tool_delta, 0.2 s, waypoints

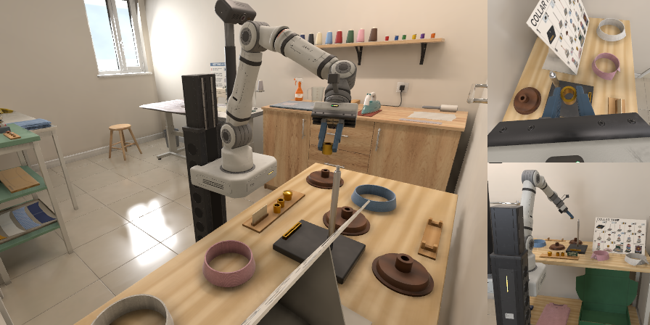R 210 213 650, -31 71 -63, -90 -1 43, 25. Base. Camera 500, -1 36 93, 100 3 0

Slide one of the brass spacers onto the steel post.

R536470521496500505475 B501500500
